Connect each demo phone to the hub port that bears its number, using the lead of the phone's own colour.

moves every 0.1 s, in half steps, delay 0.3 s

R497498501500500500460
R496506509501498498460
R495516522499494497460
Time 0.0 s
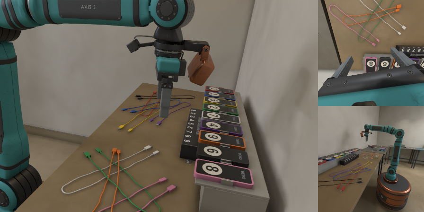C522 R508563402500600500495500600110

R492532538500486496460
R490546555501478494460
R488564571502472490500
R486576584503466488500
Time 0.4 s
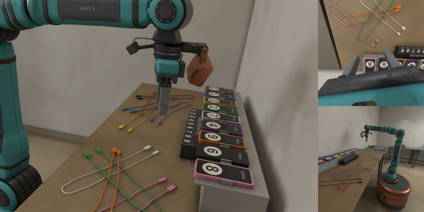C522 R507565404501600500493500600060

R484580594504464486500
R483584600504462486500
R482584602504462486500
R482584604506460487500
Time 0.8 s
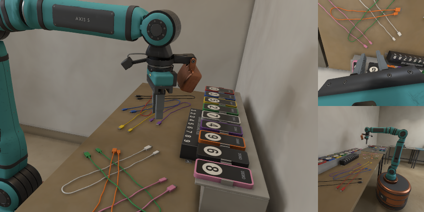C522 R506576416506600502476500597030

R482584604508460488500
R482584602508460488500
R484580598509462489500
R486576590509466489500
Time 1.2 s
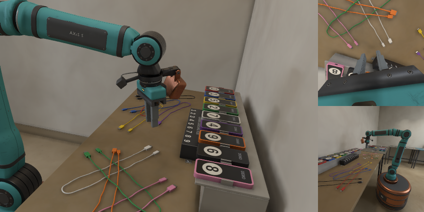C522 R503591433513599506454500589030

R488568576509470491500
R489560559508474493500
R493550541506480496500
R495540522503488497500
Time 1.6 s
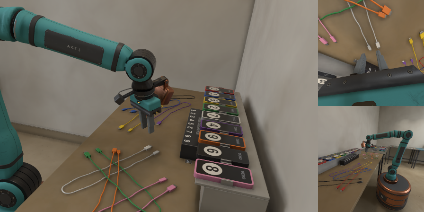C522 R500605450517598514435500576030

R498528510
R498514504501498498500
hold
hold
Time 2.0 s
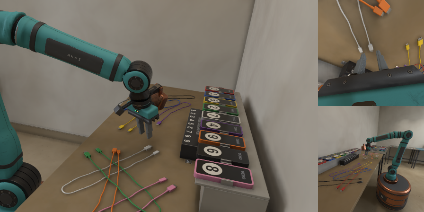C522 R499614457517597518427500569030

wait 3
R497496501
hold
R496496500
hold
hold
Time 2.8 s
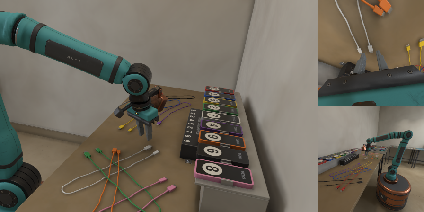C522 R499616457518597519427500568030

hold
R504514502
R507532503500498500500
R511552505
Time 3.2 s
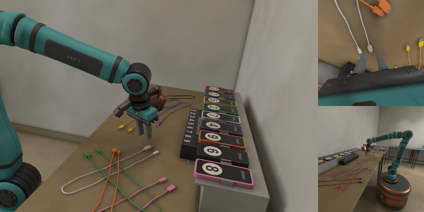C522 R499615457518597519427500568030

R510558507
R508552506
R506540507
R503522503
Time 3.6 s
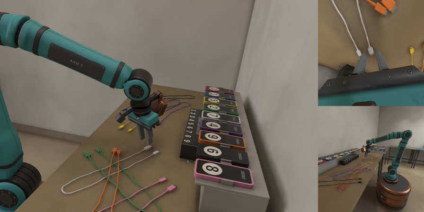C522 R500622458517597519427500568030

R501508503
hold
R498498499500500500470
R498498499
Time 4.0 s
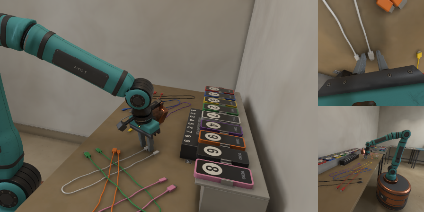C522 R501628459517597519427500568030

hold
hold
hold
hold
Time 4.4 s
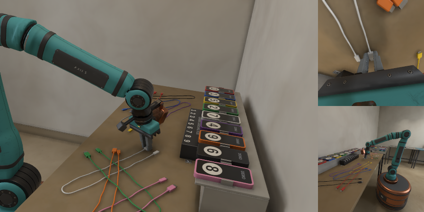C522 R502629459517597519427500568015

R497482501
R499466502500502500500
R501446503500514500500
R508436506500530500500
R520432518501548498500
R537436530501560498500
R555452544500566500500
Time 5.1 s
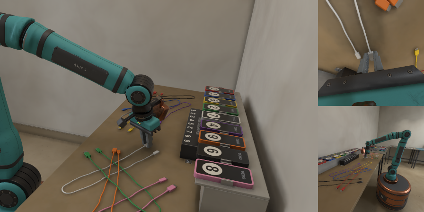C522 R502624459518597518428500570015

R566470552500568500500
R573490557500568500500
R572504555501568498500
R567516546501562498500
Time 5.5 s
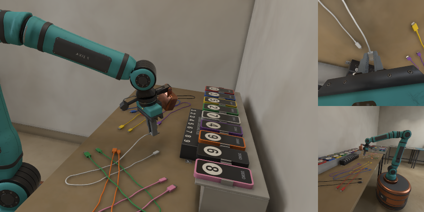C522 R507613463523597512454500589015

R559526535501556498500
R546532521500548500500
R533536510500540500500
R523534502501526498500
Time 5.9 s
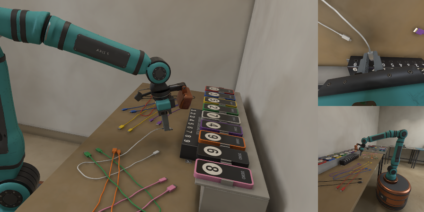C522 R520613472525597502493500600015

R514528498501514498500
R508516497
hold
hold
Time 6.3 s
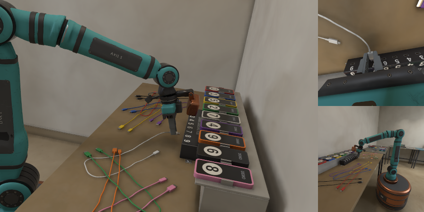C522 R527620475525597496518500598015

hold
R500498500
R503498499
R507496499
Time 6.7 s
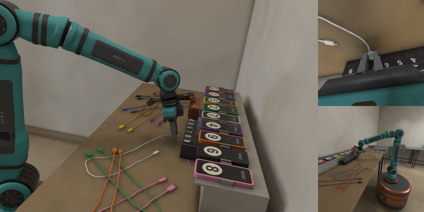C522 R528622475525597495520500598015

R511496496
R512496497
R512498497
R512498497
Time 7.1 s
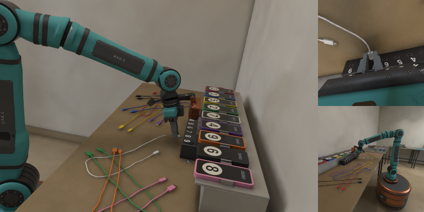C522 R529622475525597495520500598015

R512498497500502500500
R513498495
R515498496
R518498495
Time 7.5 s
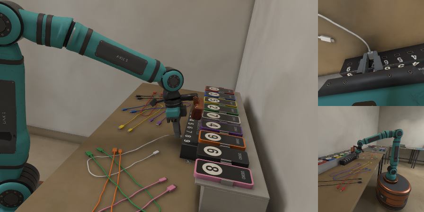C522 R531622474525597495520500598015

hold
hold
R505498498
R500498500498500495510
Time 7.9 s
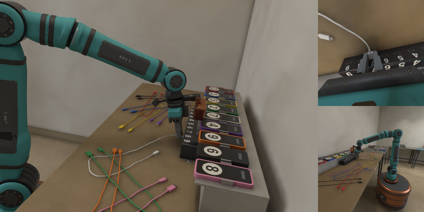C522 R533622474523597495521500598015

hold
hold
hold
R494494499
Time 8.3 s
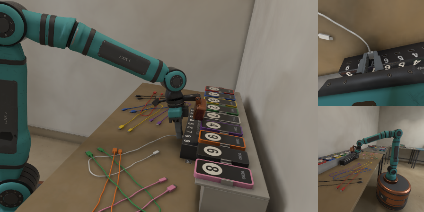C522 R533622474524597495521500598025

R493482501500500500500
R489466504500504500500
R484456510500518500500
R479454521500534500505
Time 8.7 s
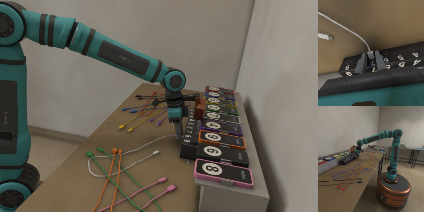C522 R533622474525597494521500598025

R475460537500550500500
R473468549500562500500
R474478556500570500500
R473484560500572500500
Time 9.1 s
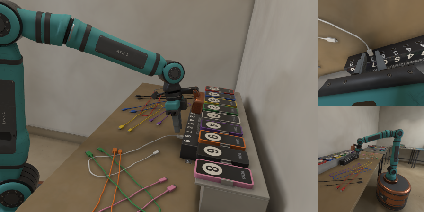C522 R530615477524597491533500594030

R473488565500572500500
R473492565500572500500
R473496565500574500500
R475496565500574500500
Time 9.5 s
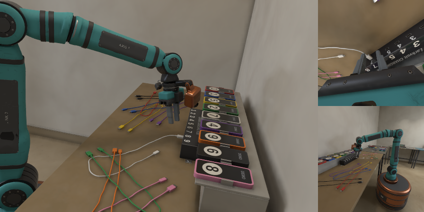C522 R526611486519597482568500573030

R473498565500574500500
R473498565500572500500
R474500563500572500500
R476500562502570501500
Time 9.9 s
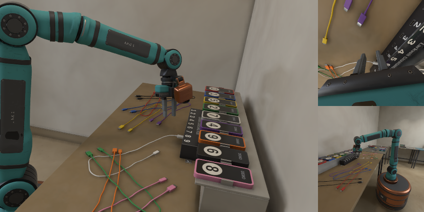C522 R521611498510597476593500537030

R475502559502566501500
R479506552501560503500
R480508544499552502500
R485512533500542500500
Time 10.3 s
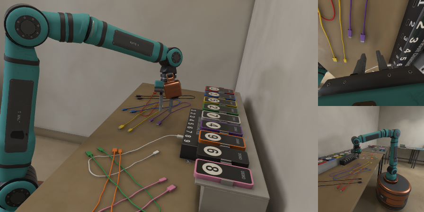C522 R517611509499597474600499495030

R490516522500530500500
R493516510502520501500
R497514503502512501500
hold
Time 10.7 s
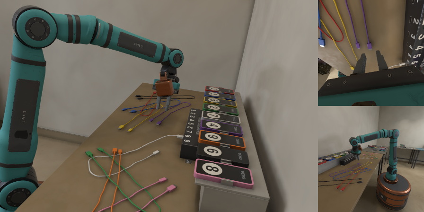C522 R514613517491596475594500465030

hold
hold
R498514495
R498532490500498500500
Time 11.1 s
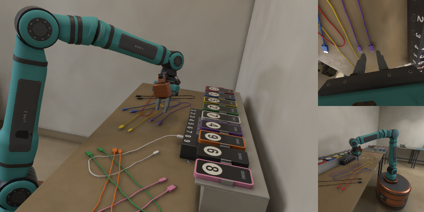C522 R514616518489597476591500458030

R496550485
R495556482
R494550484
R494538489
R497522492
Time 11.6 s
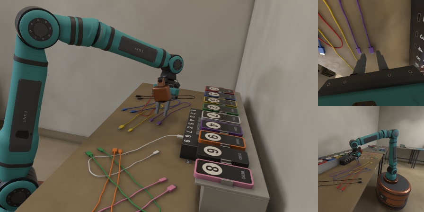C522 R514620517489597476591500459030

hold
R499500497
R498498499500500500470
hold
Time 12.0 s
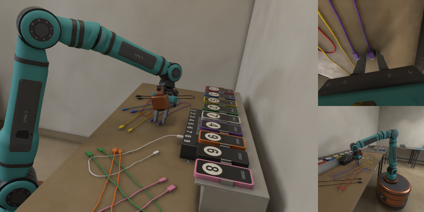C522 R513628515489597476591500459030

hold
hold
hold
hold
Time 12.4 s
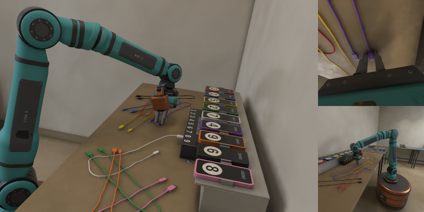C522 R513629515489597476591500459015

R499480497
R499464497500496500500
R499452497500482500500
R499452497500464500500
R502454495500448500500
R506454492500436500500
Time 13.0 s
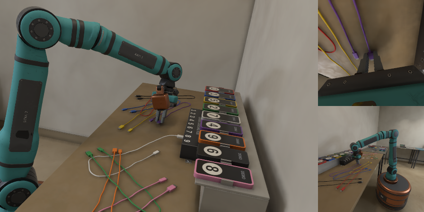C522 R513626515489597476591500459015

R514454489501430498500
R520458485499428497500
R527466479499428497500
R533474475498428499500
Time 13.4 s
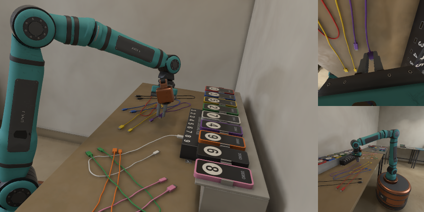C522 R514619514496596474599501485015

R537484473500426500500
R538494473500426500500
R539500472501426498500
R538506473501428498500
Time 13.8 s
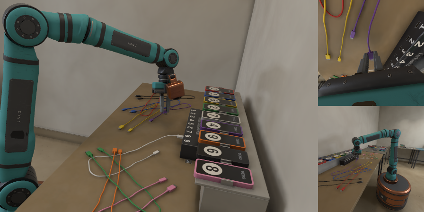C522 R518613511507596474596500529015

R536512474499428497500
R534518478499428497500
R530520483499432497500
R524522485501440498500
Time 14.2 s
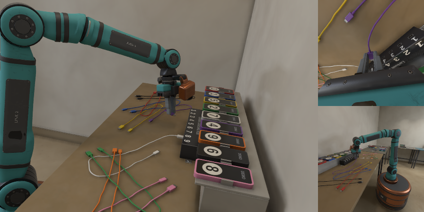C522 R525613507517596480574500567015

R518524490501450498500
R514524493501458498500
R513524495500470500500
R511522496500482500500
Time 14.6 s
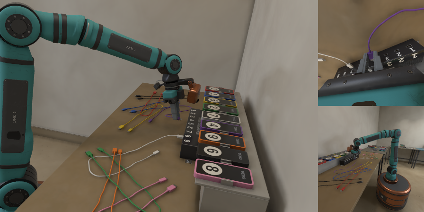C522 R531617504525596488541500591015

R506516496
hold
hold
hold
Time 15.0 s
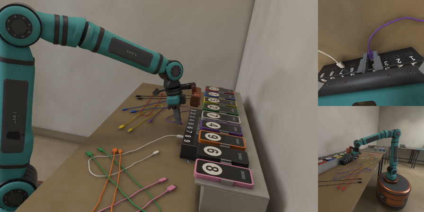C522 R534621503527596494521500598015

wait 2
R503496499
R505496498502500501500
R510498498
R512498497
R512498497
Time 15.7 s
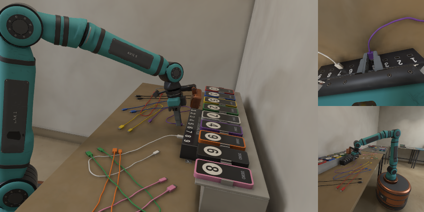C522 R534622503527596494521500598015

R512498497
R511498496
R513498495
R515498496
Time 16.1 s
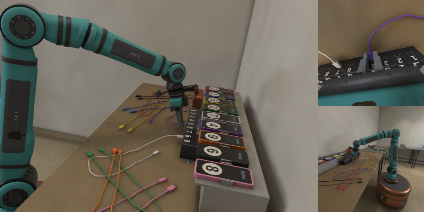C522 R537622503526596495521500598015

R518498495
R515498496
hold
hold
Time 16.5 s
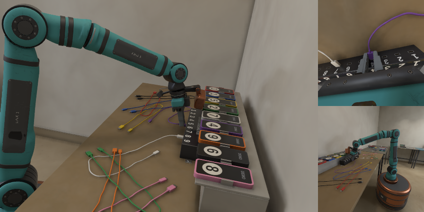C522 R538622502526597495521500598015

R505498498
R501498498500500496510
R500498500
hold
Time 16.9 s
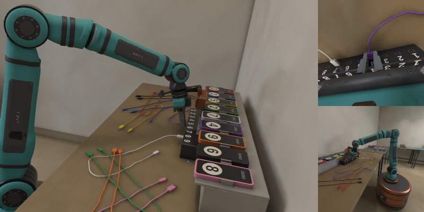C522 R539622502525597495521500598015

hold
R495492498
R492482499
R488466497500498500500
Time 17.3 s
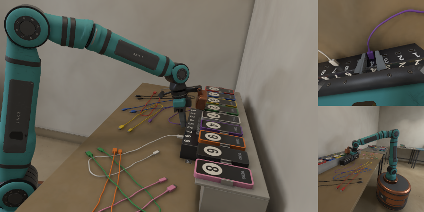C522 R539623502526596495521500598025

R478452486500488500500
R466446469500476500500
R452454441500464500500
R445464418500454500500
